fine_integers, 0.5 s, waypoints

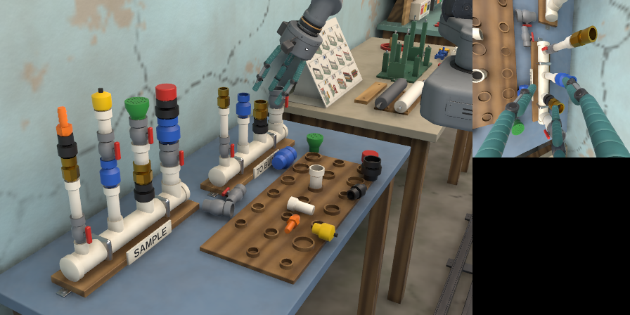R 602 -37 1025, 46 13 -88, 60 68 42, 67. Base. Camera -55 1245 1504, 46 -78 -43, -86 -51 0
60196,-3674,102475,10274,25122,4295,6661,0,0,0

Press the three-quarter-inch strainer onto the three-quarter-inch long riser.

61451,-3180,104382,9389,27560,262,6661,2,8,2
